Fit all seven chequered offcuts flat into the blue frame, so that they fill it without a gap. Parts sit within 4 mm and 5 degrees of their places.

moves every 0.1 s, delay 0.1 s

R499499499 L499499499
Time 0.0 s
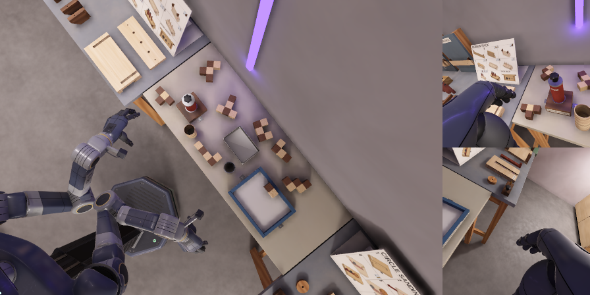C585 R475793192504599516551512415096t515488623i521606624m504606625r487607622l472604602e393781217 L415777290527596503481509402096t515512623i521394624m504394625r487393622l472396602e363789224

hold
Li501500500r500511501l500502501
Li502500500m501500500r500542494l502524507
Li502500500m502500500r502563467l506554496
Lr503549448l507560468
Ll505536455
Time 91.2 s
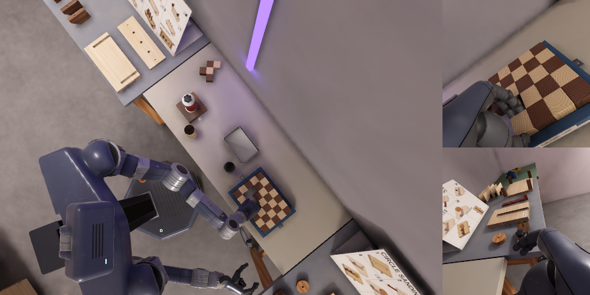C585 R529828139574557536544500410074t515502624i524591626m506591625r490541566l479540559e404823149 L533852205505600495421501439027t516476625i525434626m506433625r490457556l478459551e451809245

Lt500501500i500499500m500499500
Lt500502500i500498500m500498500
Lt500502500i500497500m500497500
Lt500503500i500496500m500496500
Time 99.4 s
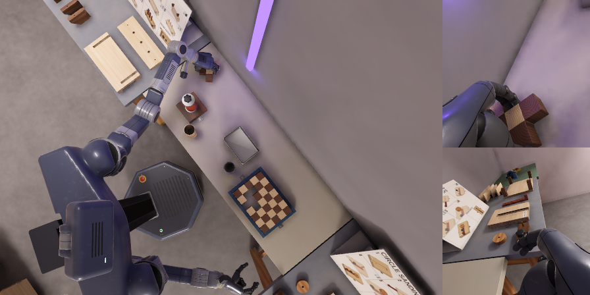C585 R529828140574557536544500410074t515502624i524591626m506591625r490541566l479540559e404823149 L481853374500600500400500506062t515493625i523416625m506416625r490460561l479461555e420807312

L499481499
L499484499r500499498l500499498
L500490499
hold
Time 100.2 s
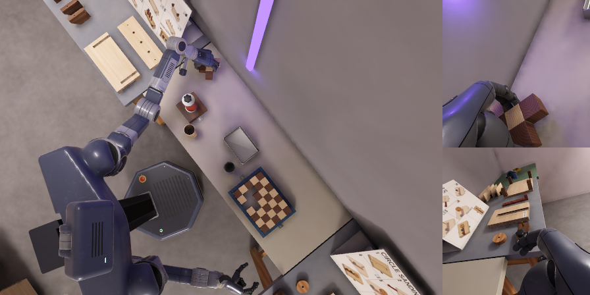C585 R529828140574557536544500410074t515502624i524591626m506591625r490541566l479540559e404823149 L481846375500600500400500506062t515493625i523417625m506416625r490459557l478459552e420806313

L501474495
L505464487500498499500
L508460477500497500500
L512465466500496500500
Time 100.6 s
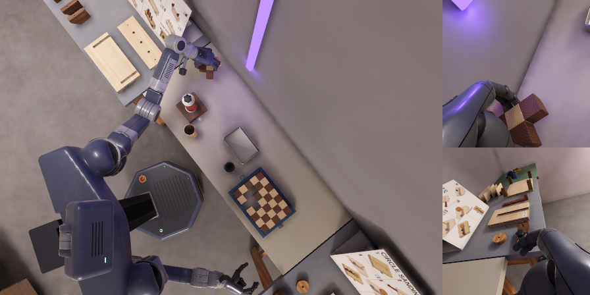C585 R529828140574557536544500410074t515502624i524591626m506591625r490541566l479540559e404823149 L483832369500600500400500504062t515493625i523417625m506416625r490458556l478458551e421807312

L516472458500494500500
L518480453500494500500e503515481
L519486451500494500500e502515480
L520492449499493500500
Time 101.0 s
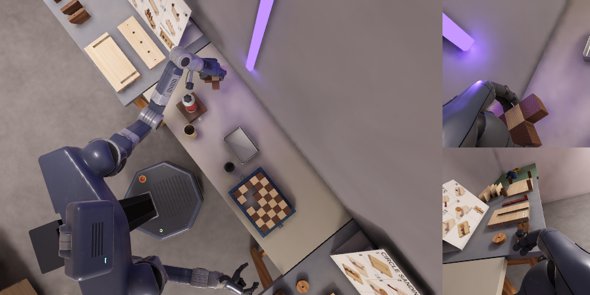C585 R529828140574557536544500410074t515502624i524591626m506591625r490541566l479540559e404823149 L491823350500600501400500495062t515493625i523417625m506416625r490458556l478458551e423814304

L520496449500493500500
L520498449500493500500
L520499450500493500500
L520499450500494500500
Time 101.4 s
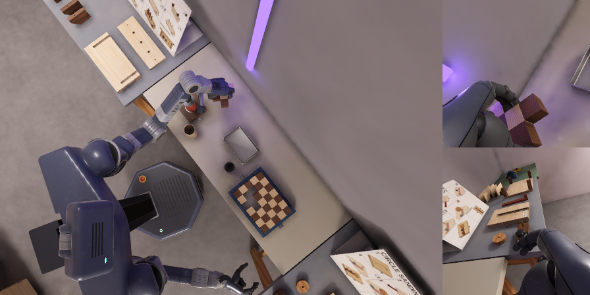C585 R529828140574557536544500410074t515502624i524591626m506591625r490541566l479540559e404823149 L500822328500600501401500484062t515493625i523417625m506416625r490458556l478458551e425819294

L520499449499494500500
L520499449499493500500
L520499450500493500500
L519499450500493500500
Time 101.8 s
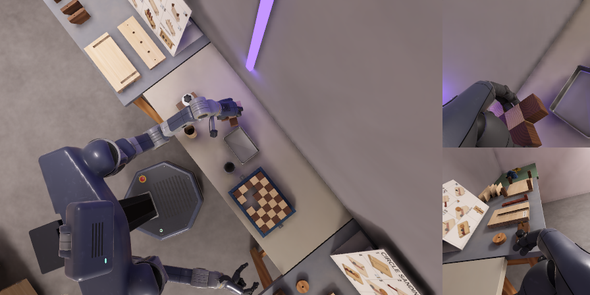C585 R529828140574557536544500410074t515502624i524591626m506591625r490541566l479540559e404823149 L509822306500600500404500474062t515493625i523417625m506416625r490458556l478458551e428821286

L519499449500493499500
L520499449500494499500
L520499450500494500500
L520499450500493500500
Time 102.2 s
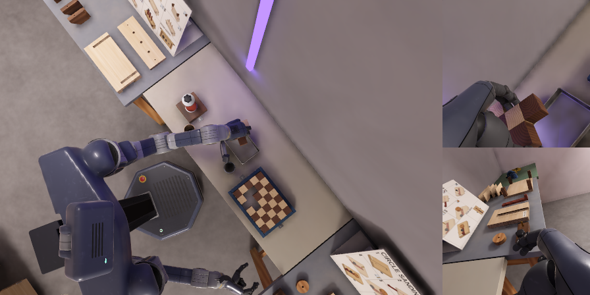C585 R529828140574557536544500410074t515502624i524591626m506591625r490541566l479540559e404823149 L519822284500600500407500464062t515493625i523417625m506416625r490458556l478458551e434820280

L519499450500493500500
L519499450500493500500
L520498450500493499500e525486485
L520498450500493499500
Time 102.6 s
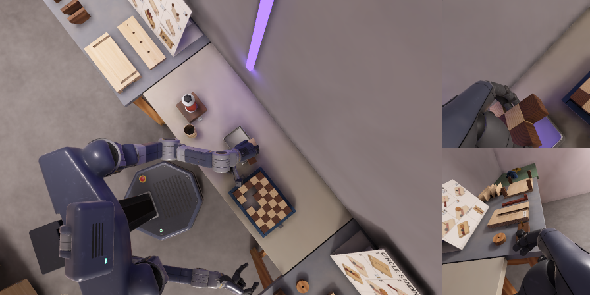C585 R529828139574557536544500410074t515502624i524591626m506591625r490541566l479540559e404823149 L528822262500600500411500454062t515493625i523417625m506416625r490458556l478458551e444816273

L519499450500493500500
L519499450500493500500
L519500450500494499500
L519504451500494499500
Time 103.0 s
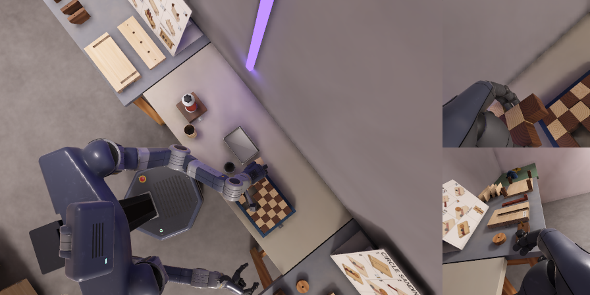C585 R529828139574557536544500410074t515502624i524591626m506591625r490541566l479540559e404823149 L537822240500600501416500445062t515493625i523417625m506416625r490458556l478458551e455807262

L517509454500494500500
L514516463500495500500
L510522474500496499500
L505523486t500478498m501510499r500499499
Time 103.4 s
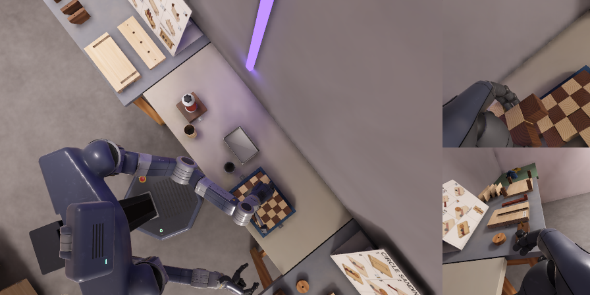C585 R529828139574557536544500410074t515502624i524591626m506591625r490541566l479540559e404823149 L543828224499600501421500439062t515493625i523417625m506416625r490458556l478458551e460801252

L501519495
L499511499
hold
hold
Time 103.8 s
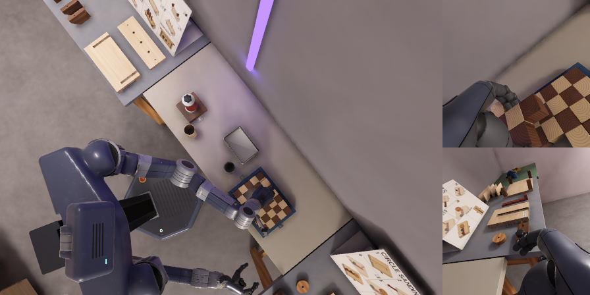C585 R529828139574557536544500410074t515502624i524591626m506591625r490541566l479540559e404823149 L545835222500600501421501439062t514493624i524417625m507416626r490457556l478458551e459801248

hold
hold
L499499502
L498499503500499500500t502479498m499510498
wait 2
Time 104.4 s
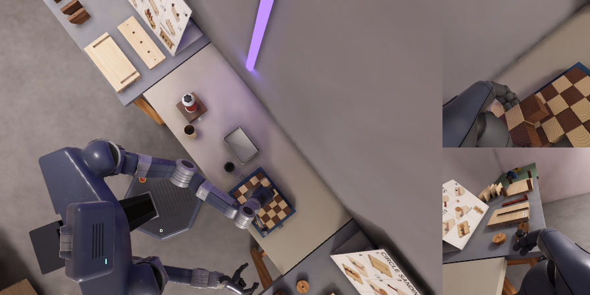C585 R529828139574557536544500410074t515502624i524591626m506591625r490541566l479540559e404823149 L544835222500600501422500438062t515493624i524417625m507416626r490457556l478458551e459801249

hold
B497499500
B486496499
B472493499
